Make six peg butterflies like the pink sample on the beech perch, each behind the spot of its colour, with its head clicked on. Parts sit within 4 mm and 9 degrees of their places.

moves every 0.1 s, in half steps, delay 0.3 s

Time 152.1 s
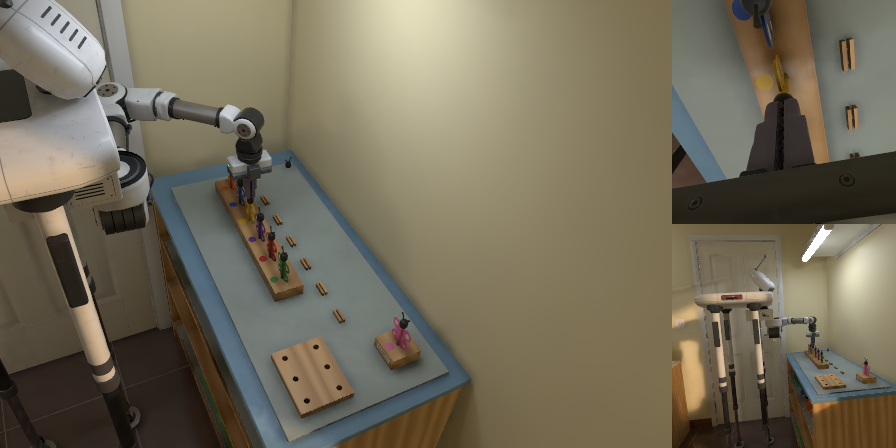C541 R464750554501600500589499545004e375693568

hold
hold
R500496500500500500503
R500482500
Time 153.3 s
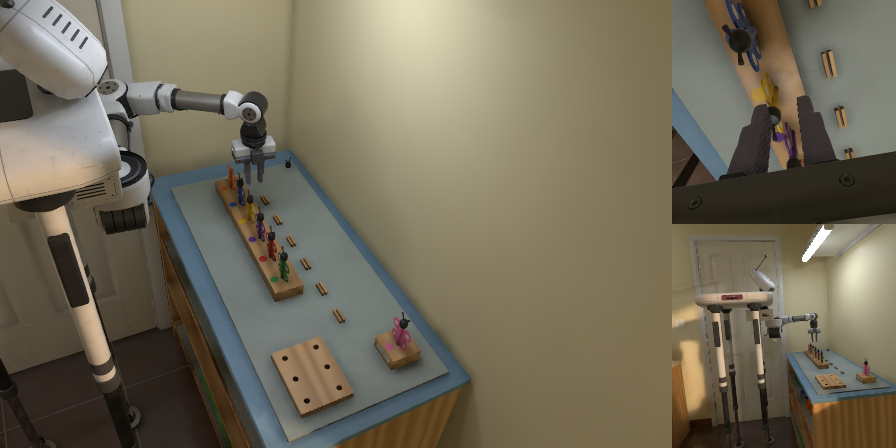C541 R467744567503600500595498531024e377694569

R529532603501538496500
R529534603501536496500
R529534603501536494500
R529534605501538494500
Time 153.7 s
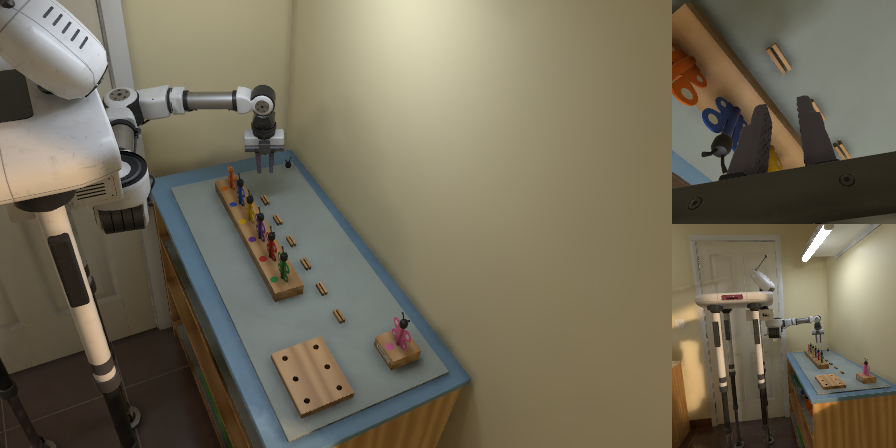C541 R473750588505600499600495505024e384700572

R529532605501538494500
R529532603501538496500
R530532601501536496500
R529532593501534496500
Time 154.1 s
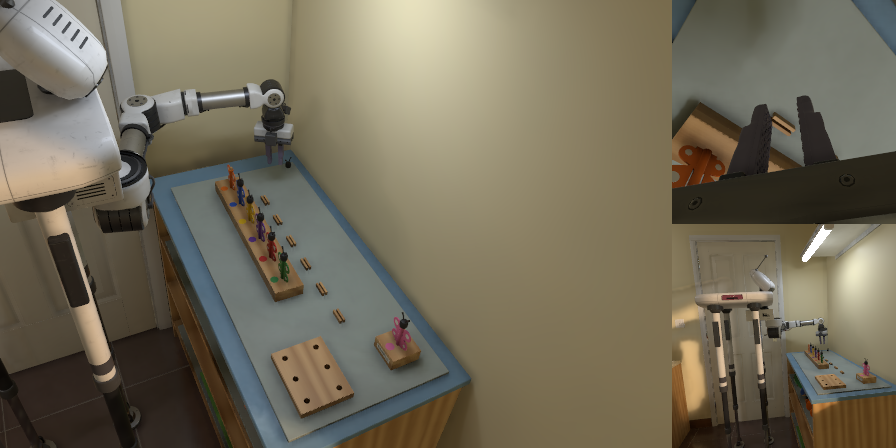C541 R479757610508600497597492479024e395704574

R523532582503528496500
R516534556503520496500
R508532532502512498500
R504520513
